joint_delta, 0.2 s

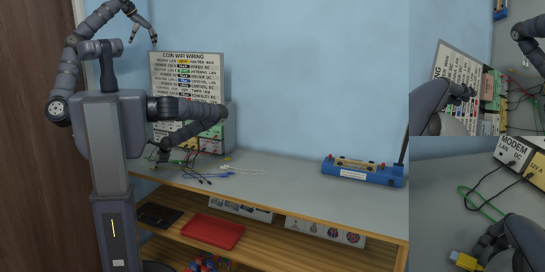R joints 69 48 -121 123 1 -53 123, 405 -110 775, 0 34 -94, 100 0 -1, 18, tips 16 24 124, 15 68 125, 7 44 66, -10 41 59, -22 41 53. L joints 143 -3 -85 42 -47 96 156, 423 -93 1450, 15 16 -97, -13 98 15, 96, tips 15 12 123, 21 -106 124, 4 -106 125, -13 -107 122, -28 -104 102. Torso joints 702. Base. Camera -1350 -373 1599, 94 -1 -35, -2 -100 -3

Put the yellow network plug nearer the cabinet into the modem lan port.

R500500500500500500500502t499499500i500502500m499499507r500499505l500500503 Lt500500500i500500500m500500500 B500500500
